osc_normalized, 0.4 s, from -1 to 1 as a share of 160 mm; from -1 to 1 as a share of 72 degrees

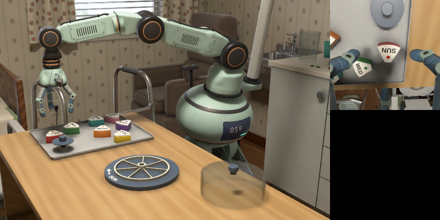R -138 -698 123, 0 -1 -100, -54 -84 1, 92, tips 0 -54 147, 47 27 146, -46 27 146. Base. Camera 1269 -1108 556, -81 50 -30, 52 85 0

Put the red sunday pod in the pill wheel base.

[0.002, -0.035, -0.225, -0.006, 0.001, -0.022, -0.30, 0.000, 0.000, 0.000, 0.000, 0.000, 0.000, 0.000, 0.000, 0.000, 0.000, 0.000, 0.000]
